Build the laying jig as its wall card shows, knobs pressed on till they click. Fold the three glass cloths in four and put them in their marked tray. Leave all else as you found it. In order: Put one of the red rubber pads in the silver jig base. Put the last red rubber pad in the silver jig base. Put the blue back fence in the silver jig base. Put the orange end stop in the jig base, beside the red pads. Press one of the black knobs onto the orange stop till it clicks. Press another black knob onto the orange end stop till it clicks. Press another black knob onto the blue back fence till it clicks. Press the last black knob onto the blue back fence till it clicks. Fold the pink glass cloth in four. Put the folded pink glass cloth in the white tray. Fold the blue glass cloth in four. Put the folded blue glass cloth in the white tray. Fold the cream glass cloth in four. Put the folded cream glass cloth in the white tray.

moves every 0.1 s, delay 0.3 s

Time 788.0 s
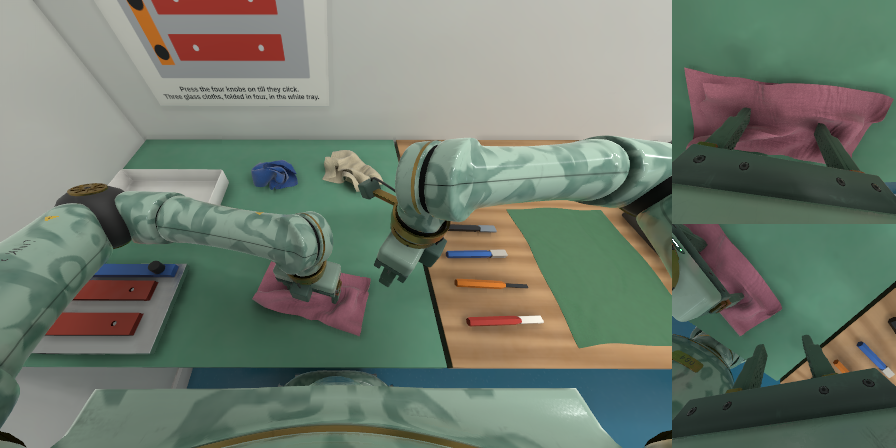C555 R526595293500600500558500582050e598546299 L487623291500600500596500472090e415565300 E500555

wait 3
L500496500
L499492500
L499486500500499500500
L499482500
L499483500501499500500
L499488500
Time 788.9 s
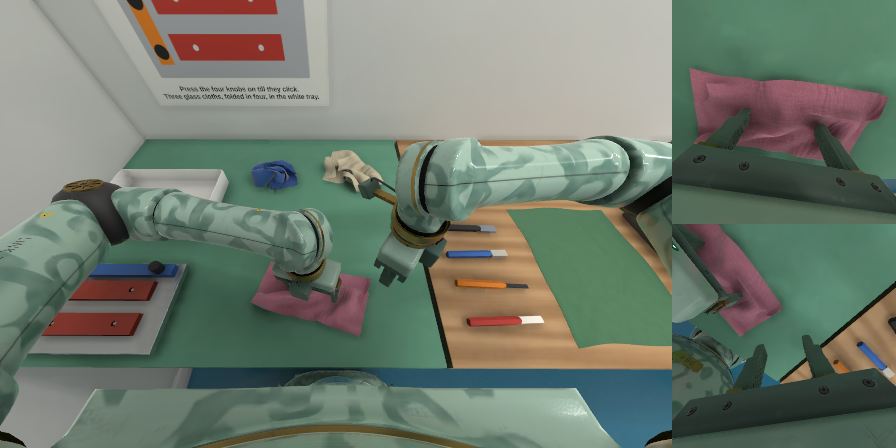C555 R526595293500600500558500582050e598546298 L487621291500600500596500472090e415563301 E500555

L500494499500499500500
L500498500
hold
hold
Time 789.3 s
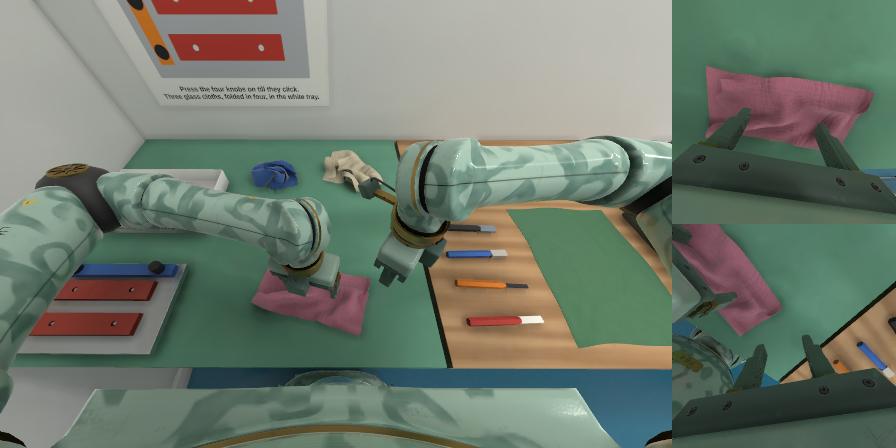C555 R526595293500600500558500582050e598546299 L486615292500600500596500473090e415558302 E500555

L496497501500500500497
L491495503500500500496
L485492504
L480490505500500500497
L478489506e476494491
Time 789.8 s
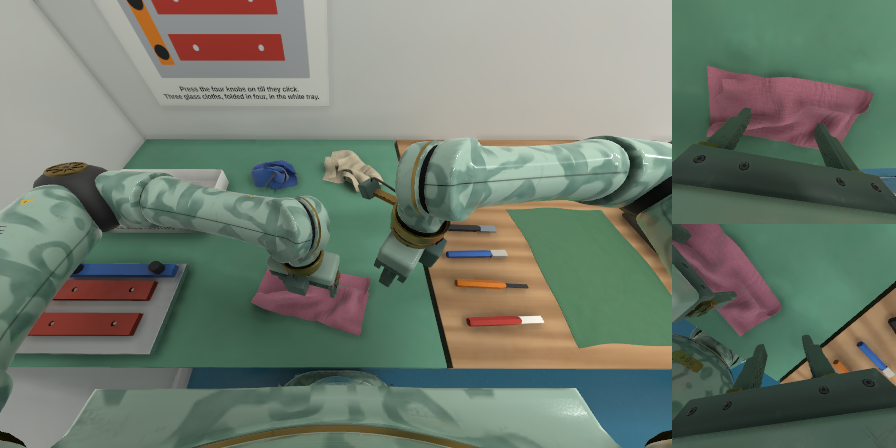C555 R526595293500600500558500582050e597546299 L486614292500600500597500474087e414557302 E500555

L478489507500500500497
L478489506
L479489507500500500497
L483492505
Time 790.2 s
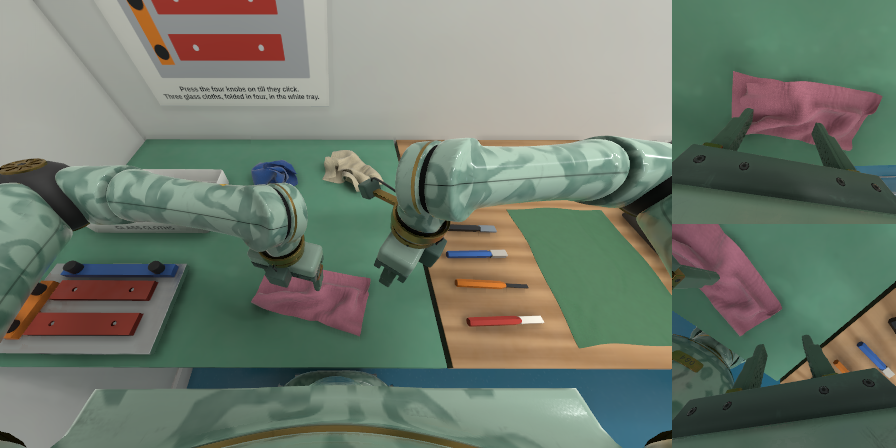C555 R526595293499600500558500582050e598546299 L478610294500600500597500474083e406554300 E500555

L488494503500500500497
L494496502
L498498501500500501497
hold
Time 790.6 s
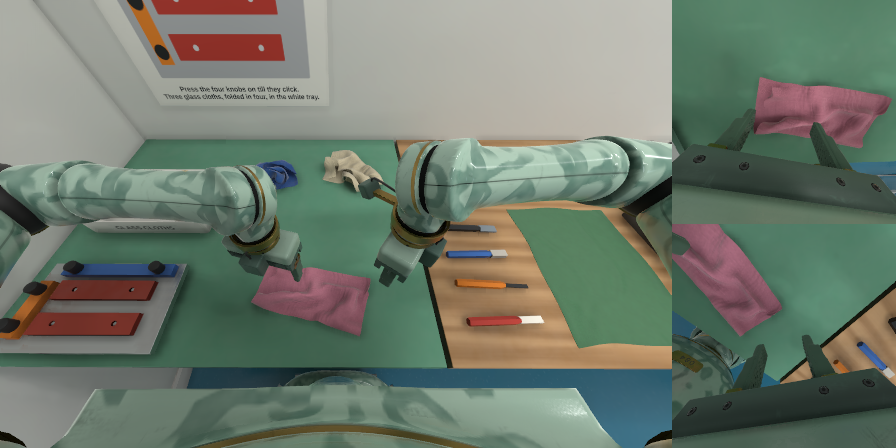C555 R526595293499600500558500582050e598546299 L470606297501600500596499474077e397551296 E500555

L500500499500500500497
L500500499
L500500499500500500497
hold
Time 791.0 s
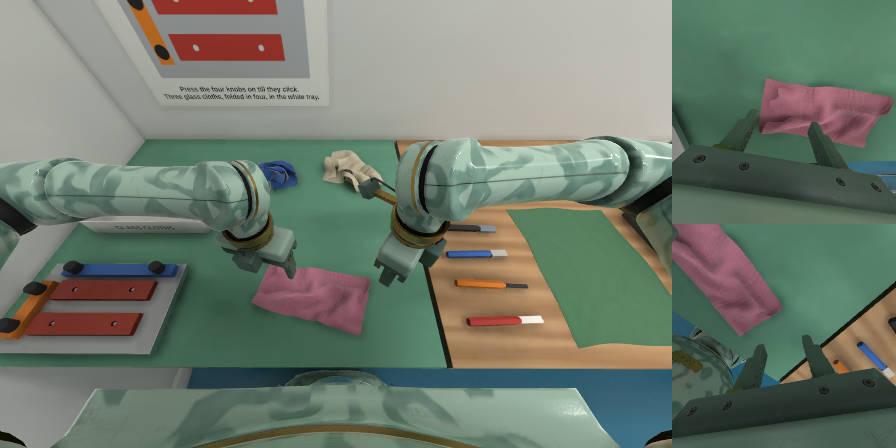C555 R526595293500600500558500582050e598546299 L468605298500600500596500473071e396550295 E500555

L500499500500500500497
L500500500
L500502497497499501500
L501505494493498501500
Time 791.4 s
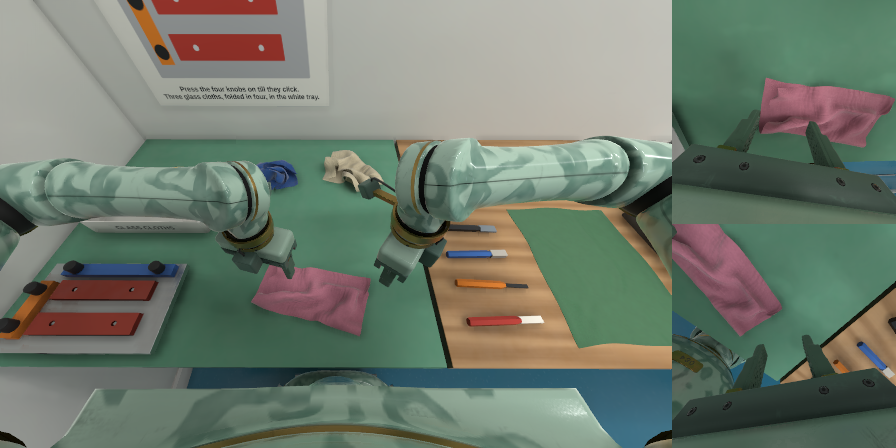C555 R526595293500600500558500582050e598546299 L468606297500600500596500473065e395550295 E500555

L501508491489497502500
L501510489486496503500
L502511487485495503500
L502511487485495503500
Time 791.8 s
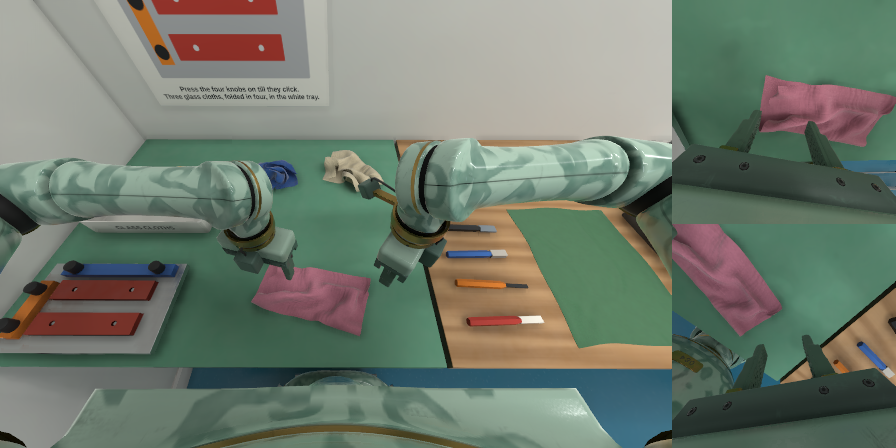C555 R526595293500600500558500582050e598546299 L468607297500600495597499475062e396551295 E500555

L501511487484495503500
L501511488485495503500e507512501
L501514490489496502500
L501516492494498501500
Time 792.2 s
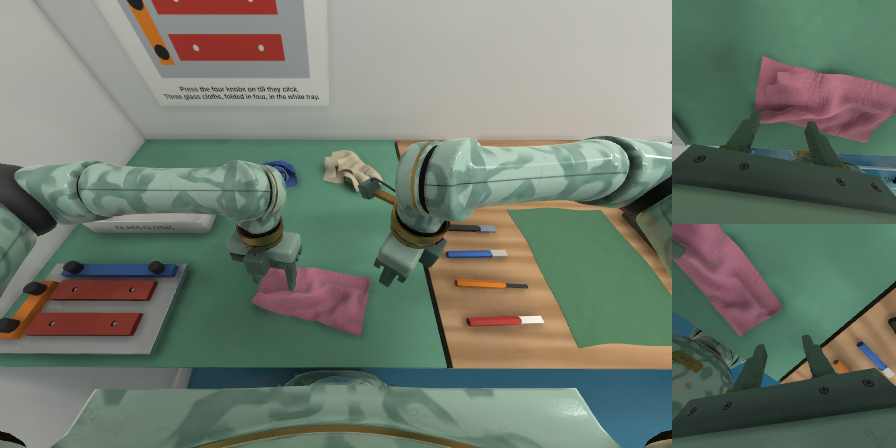C555 R526595293500600500558500582050e598546299 L469611292496597474598499482062e399553297 E500555

L501514496
L500511497499500500500
L500506499500500500497
L500502499500500500500
